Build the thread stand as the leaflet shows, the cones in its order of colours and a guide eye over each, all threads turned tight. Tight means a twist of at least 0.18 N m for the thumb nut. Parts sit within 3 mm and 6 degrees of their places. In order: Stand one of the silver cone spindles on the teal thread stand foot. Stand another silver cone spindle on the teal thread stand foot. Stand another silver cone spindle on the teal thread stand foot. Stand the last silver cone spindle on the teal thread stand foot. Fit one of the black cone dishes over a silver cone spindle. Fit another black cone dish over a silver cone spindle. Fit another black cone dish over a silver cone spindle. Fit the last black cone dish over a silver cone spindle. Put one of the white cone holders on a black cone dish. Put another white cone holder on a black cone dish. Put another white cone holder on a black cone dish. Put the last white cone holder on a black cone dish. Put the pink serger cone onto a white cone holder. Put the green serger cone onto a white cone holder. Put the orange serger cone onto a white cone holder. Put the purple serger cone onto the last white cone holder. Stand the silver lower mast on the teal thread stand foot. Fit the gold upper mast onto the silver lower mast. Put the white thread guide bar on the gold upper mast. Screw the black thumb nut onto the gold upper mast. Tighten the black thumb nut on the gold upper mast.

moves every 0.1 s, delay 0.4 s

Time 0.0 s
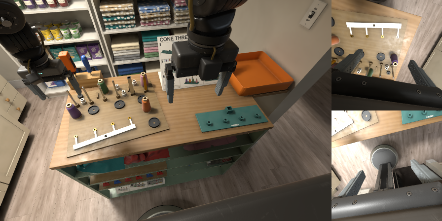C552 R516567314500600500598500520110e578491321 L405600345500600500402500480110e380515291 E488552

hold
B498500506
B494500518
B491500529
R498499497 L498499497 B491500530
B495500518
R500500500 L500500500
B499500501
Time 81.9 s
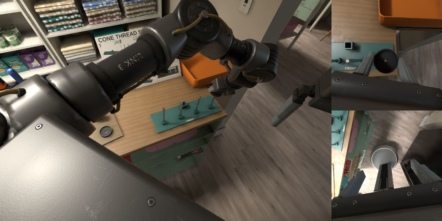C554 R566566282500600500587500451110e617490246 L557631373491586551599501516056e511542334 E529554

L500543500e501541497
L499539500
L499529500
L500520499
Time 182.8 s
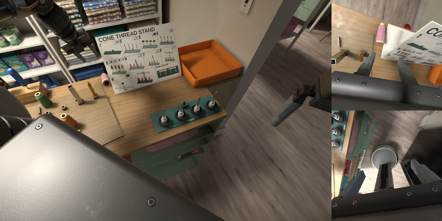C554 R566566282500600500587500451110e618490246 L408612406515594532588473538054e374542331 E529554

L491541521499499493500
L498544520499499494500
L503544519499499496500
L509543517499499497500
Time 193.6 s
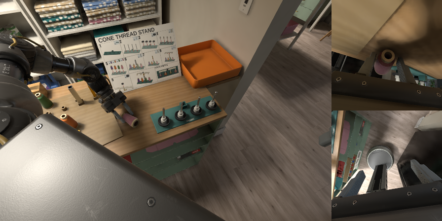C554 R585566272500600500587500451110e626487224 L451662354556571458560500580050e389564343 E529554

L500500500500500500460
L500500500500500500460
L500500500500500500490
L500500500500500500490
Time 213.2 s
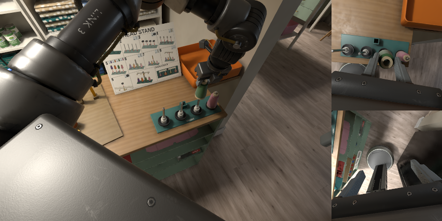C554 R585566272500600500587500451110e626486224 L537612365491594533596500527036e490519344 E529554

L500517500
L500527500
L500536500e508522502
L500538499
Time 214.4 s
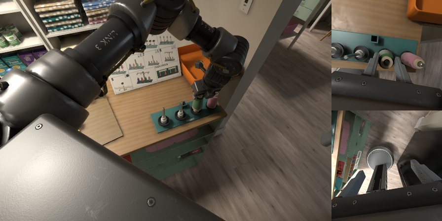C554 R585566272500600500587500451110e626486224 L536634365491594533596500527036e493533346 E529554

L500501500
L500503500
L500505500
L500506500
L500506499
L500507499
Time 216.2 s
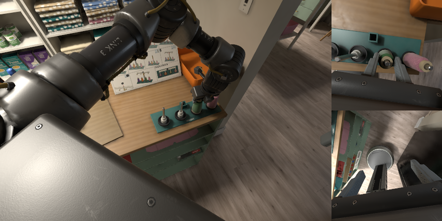C554 R585566272500600500587500451110e626486224 L537640365491594533596500527036e495538347 E529554

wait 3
L499494500
L498482500
L493470502
L484465505
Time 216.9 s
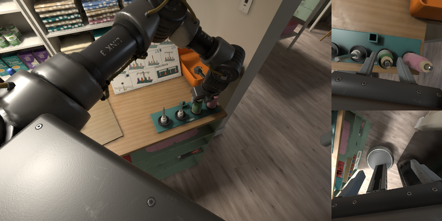C554 R585566272500600500587500451110e626486224 L537640365491594533596500527049e495538346 E529554

L471468509499500500505
L458477514e458476515
L444488517498501500500e448482518
L434498517498501500500e439488519
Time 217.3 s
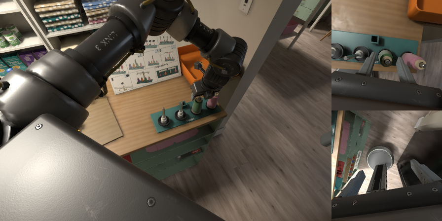C554 R585566272500600500587500451110e625486224 L535633366491594533596500527049e492534347 E529554

L428503515497501500500
L426505512e425507517
L425506510498501500500e419512513
L425506506498501499500e420510505
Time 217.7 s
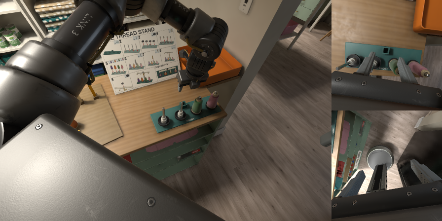C554 R585566272500600500587500451110e625487224 L518625371491594532597500526054e477525352 E529554

L425506503498501499500
L425506499498501500500e419513492
L426506495498501500500e418519485
L425506491498501500500
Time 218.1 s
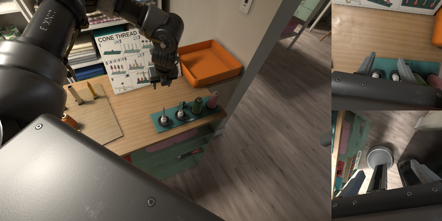C554 R585566272500600500587500451110e626487224 L490627376492595529597500525054e449526359 E529554

L426506488498501500500
L426505485498501500500
L428505481498500500500
L429506477498500500500
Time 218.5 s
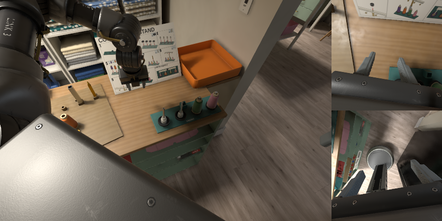C554 R585566272500600500587500451110e626487224 L461629375494596527597500523054e418531356 E529554

L431506474498501500500
L431507471498501499500
L433506468e447536424
L434507464498500500500e457520424
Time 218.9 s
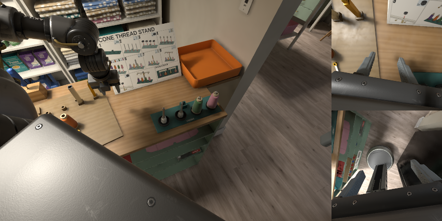C554 R585566272500600500587500451110e626487224 L433631369494597524597500522054e387538342 E529554

L439504466e468500431
L448503469499501501500e477489440
L462501476499501500500e485484455
L473502482e492486469
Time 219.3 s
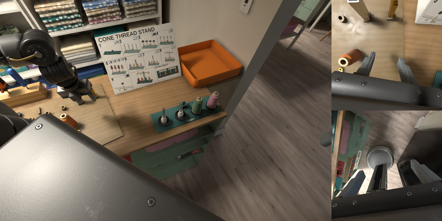C554 R585566272500600500587500451110e626487224 L407634357497597522598499521054e362554314 E529554

L484501490
L493501496
hold
hold
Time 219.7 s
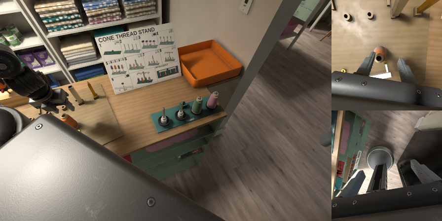C554 R585566272500600500587500451110e626487224 L389635347496598521598500520054e352551291 E529554

hold
hold
L500508500
L500516500
L500521500
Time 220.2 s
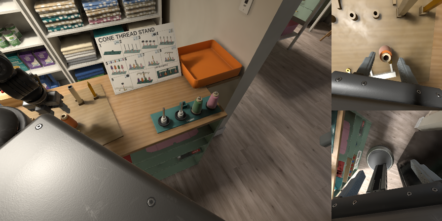C554 R585566272500600500587500451110e626487224 L385636344496598520598500520054e351550286 E529554

L500521500
L500516500
L500511500
L500505500
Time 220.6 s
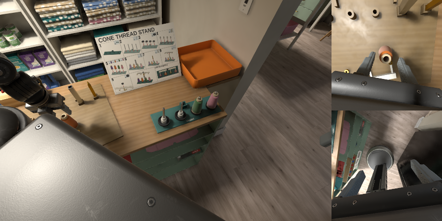C554 R585566272500600500587500451110e626487224 L385639345496598520598500520054e351550287 E529554

hold
hold
L500500500500500500460
L500500500500500500460
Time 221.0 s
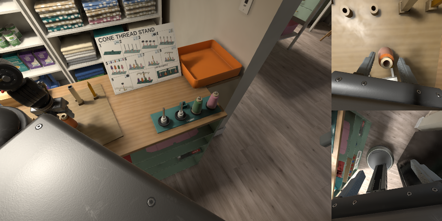C554 R585566272500600500587500451110e626487224 L385645345496598520598500520054e352550289 E529554

L500500500500500500460
L500500499500500500460
L500500499500500500490
L500500500500500500490
L500500500500500500490
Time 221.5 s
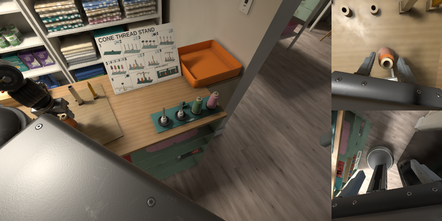C554 R585566272500600500587500451110e626487224 L385646345496598520598500520053e352550289 E529554

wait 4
L504491505
L510482511
L522476524
L532477534
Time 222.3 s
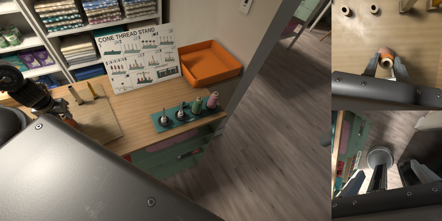C554 R585566272500600500587500451110e626487224 L385646344496598520598500520036e352550289 E529554

L540479541
L544481542
L546483540500501501500
L548483537
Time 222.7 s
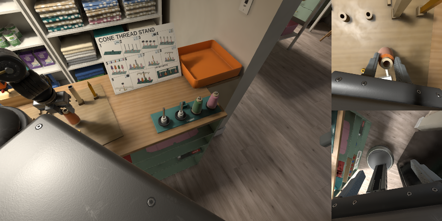C554 R585566272500600500587500451110e626487224 L390639350496598521598499520036e353550294 E529554

L549484534
Re500501500 L553484532e539496549
L554485527e541490545
L556483525500501500500e545481543
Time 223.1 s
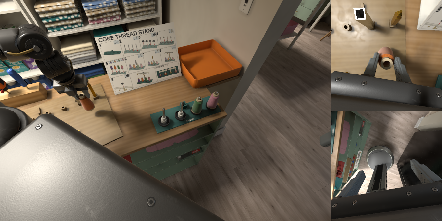C554 R585566272500600500587500451110e626487224 L407632366496598520598500519036e362550314 E529554

L557483519e546476539
L558482515e550468535
L560483510e553464531
L560483505e555462526
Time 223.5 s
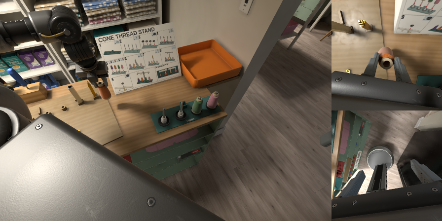C554 R585566272500600500587500451110e626487224 L424627376496598520598500519036e377549334 E529554

L560483499e556464521
L560482495500501500500e555467516
L558483490e552474512
L558483486e553479509
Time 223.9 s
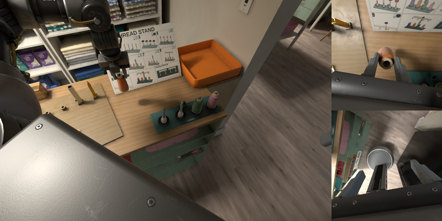C554 R585566272500600500587500451110e626487224 L450619383496598520598500519036e396537348 E529554

L557485481e554476505
L556485478500501499500e554476501
L555485474e553478498
L554486471e552484496
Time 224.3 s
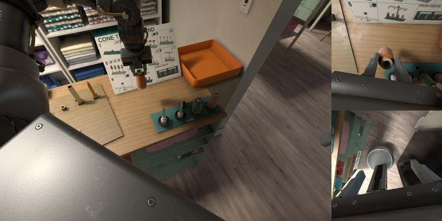C554 R585566272500600500587500451110e626487224 L470614382496598520598500518036e417525355 E529554

L553488468e555480491
L551493467e555483489
L544504469e549493491
L534514474
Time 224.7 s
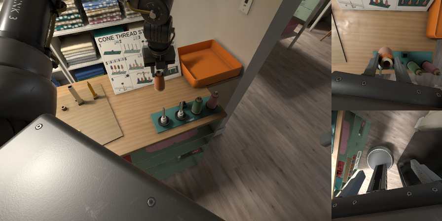C554 R585566272500600500587500451110e626487224 L494608372497598520599500517036e438516356 E529554

L521519483
L509518492
L502512499
L499505500500501500500
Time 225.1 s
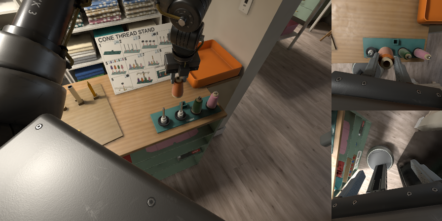C554 R585566272500600500587500451110e625487224 L512606360497598520599500517036e458511353 E529554

hold
L500499499
hold
hold
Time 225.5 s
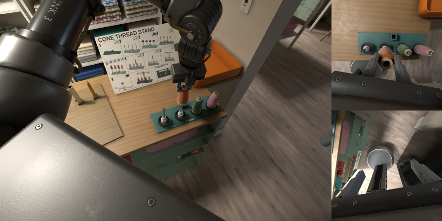C554 R585566272500600500587500451110e626487224 L516612357497598520599499517036e466515352 E529554

L500503501
L500507500
L500513500
L500518500
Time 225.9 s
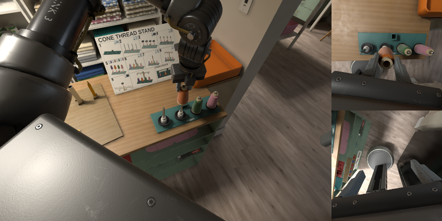C554 R585566272500600500587500451110e626487224 L516612357497598520599500516036e466515353 E529554

L500527500
L500535500
L499538500
L499533500
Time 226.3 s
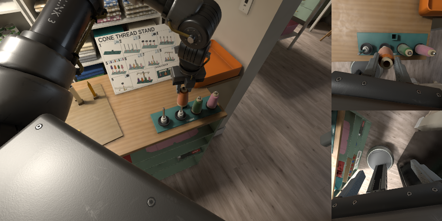C554 R585566272500600500587500451110e626487224 L516616357497598520599500516036e467517353 E529554

L500525500e504516503
L500516499e504510501
L500508499e503504500
hold
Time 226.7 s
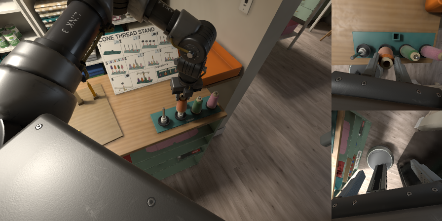C554 R585566272500600500587500451110e626487224 L516629357497598520599500516036e469526355 E529554

hold
hold
L499501500
L499503500
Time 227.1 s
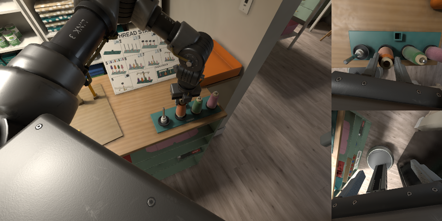C554 R585566272500600500587500451110e626487224 L516635357497598520599500516036e471531356 E529554

L499506499
L500506500
L500506500
L500506500
L500507499
L500506499
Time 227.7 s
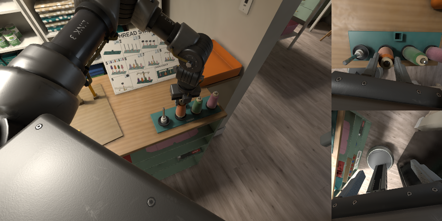C554 R585566272500600500587500451110e626487224 L516636357497598520599500516036e471532356 E529554

L500506500
L500505500
L500504500
hold
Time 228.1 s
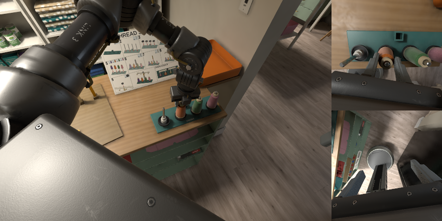C554 R585566272500600500587500451110e626487224 L516638357497598520599500516036e471534356 E529554

L500500500
hold
hold
hold
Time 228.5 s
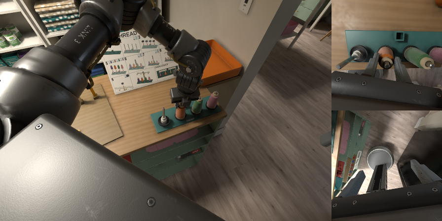C554 R585566272500600500587500451110e626487224 L516640357497598520599500516036e472536357 E529554

hold
hold
L500500500500500500513
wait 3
L500498499
L499489500
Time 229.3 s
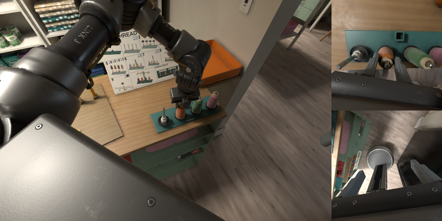C554 R585566272500600500587500451110e626487224 L516640357497598520599500516045e472536357 E529554

L497478501
L488469505500499500500
L477467510500499500505
L462472516
L450480521499498500500
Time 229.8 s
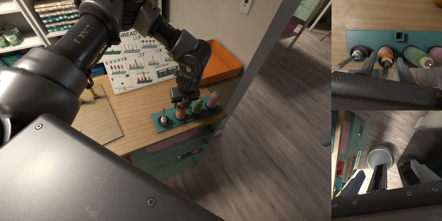C554 R585566272500600500587500451110e626487224 L516640357497598520599500516049e471535357 E529554

L438490523e436490504
L432497523500498500500e429501502
L427501522500498500500e421513499
L426504520500497500500e421516493
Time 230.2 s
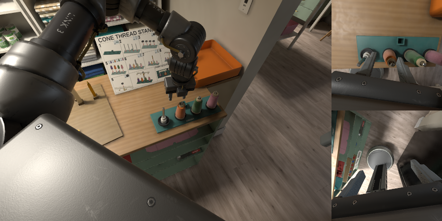C554 R585566272500600500587500451110e625487224 L508628361497598521599499517053e461526358 E529554

L424505517
L424505514500498501500
L425504510500498501500
L425504507500497501500
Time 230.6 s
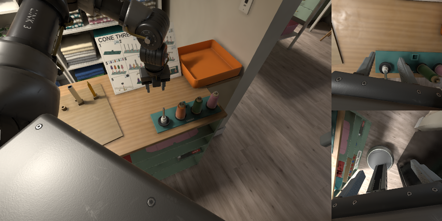C554 R585566272500600500587500451110e626487224 L484625369497598520598499520054e434526358 E529554

L424504503501497500500
L423504499
L424505495500498500500
L424505492500497501500
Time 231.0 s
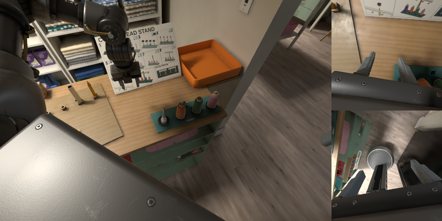C554 R585566272500600500587500451110e626487224 L458626375496598519598499522054e405531351 E529554

L425505489500497501500
L426505485500497501500e456535442
L427505481e463527442
L427505477500497501500e469513442
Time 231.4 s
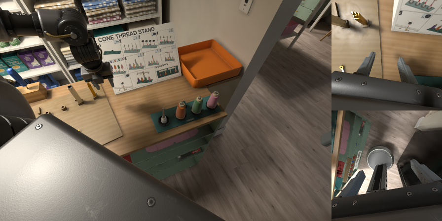C554 R585566272500600500587500451110e626487224 L425628375496598519597499525054e378541335 E529554

L427504474501497501500e474500443
L429503471501497501500e478489444
L431503468e482481447
L431503465500498501500e487482448
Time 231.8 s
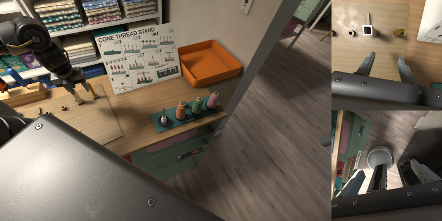C554 R585566272500600500587500451110e626487224 L397631370496598519596499528054e361554313 E529554

L434503462500497500500e490489450
L436504460500497500500e492494451
L437504457501497500500e496496454
L441504456e498496458
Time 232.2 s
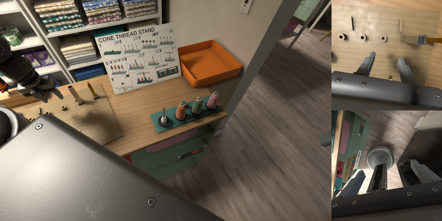C554 R585566272500600500587500451110e626487224 L369633359494598519595500532054e352552291 E529554

L448503458500498501500e499498464
L457503464
L470502474
L480501482500499500500
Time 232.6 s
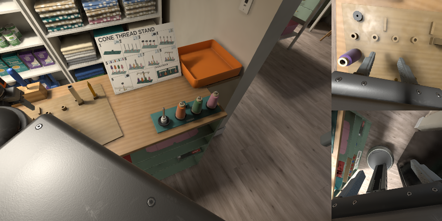C554 R585566272500600500587500451110e626487224 L344634344494598519594499535054e349548273 E529554

L490501491
L496501496
hold
hold
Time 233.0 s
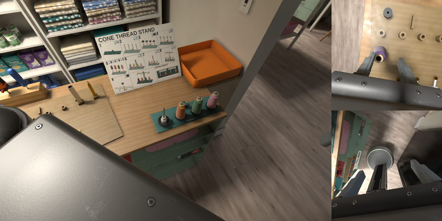C554 R585566272500600500587500451110e626487224 L328635331493598519593500536054e349547262 E529554

L500507500
L500515500
L500521501
L501521501
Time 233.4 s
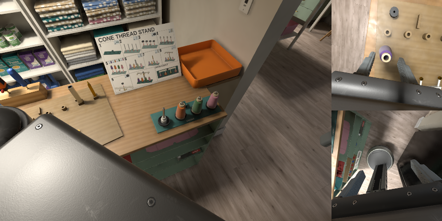C554 R585566272500600500587500451110e626487224 L324635327493598519593500537054e349547260 E529554

L500517500
L500512499
hold
hold
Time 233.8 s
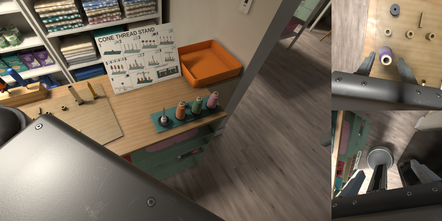C554 R585566272500600500587500451110e626487224 L324641327493598519593500537054e349549261 E529554

hold
L500500500500500501460
L500500500500500500460e500503499
L500500500500500500460e500504499
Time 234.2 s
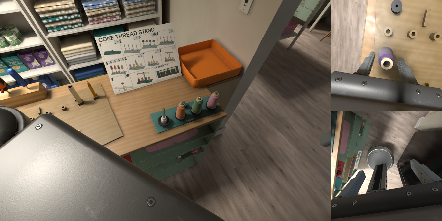C554 R585566272500600500587500451110e626487224 L324645327493598519593500537054e349551262 E529554

L500500500500500500463
hold
hold
hold
hold
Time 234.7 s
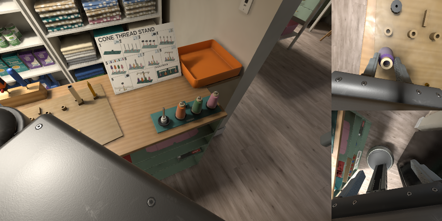C554 R585566272500600500587500451110e626487224 L324645327493598519593500537036e349552262 E529554

L505493500
L512487501
L527484502
L539485503500501500500
L545488504
L542492504e500500498
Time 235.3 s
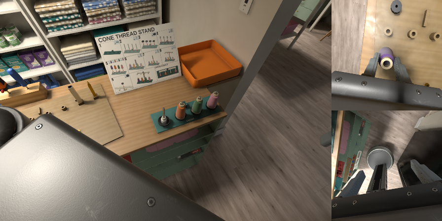C554 R585566272500600500587500451110e626487224 L324645327492598519593500537036e349552262 E529554

L532495504500501499500e499503500
L522497503
L510499501
L504499500
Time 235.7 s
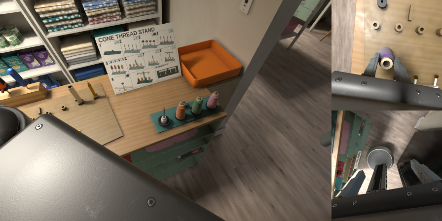C554 R585566272500600500587500451110e626487224 L337639328492598519593501536036e349549259 E529554

hold
hold
hold
B500500505
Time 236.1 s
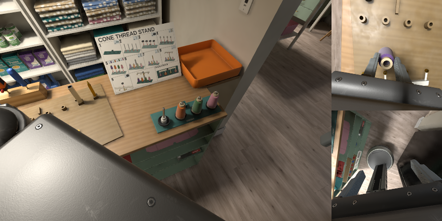C554 R585566272500600500587500451110e626487224 L347638329493598519594500535036e350549259 E529554

B500500519
L499500499 B500500537
B500500547
R498499501 B500500544
B500500530
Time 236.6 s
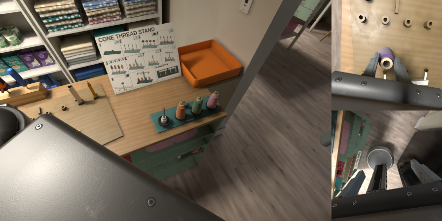C554 R585566272500600500587500451110e626487224 L347638329493598519594500535036e349549259 E529554

R501500500
R503501498
hold
L501499500
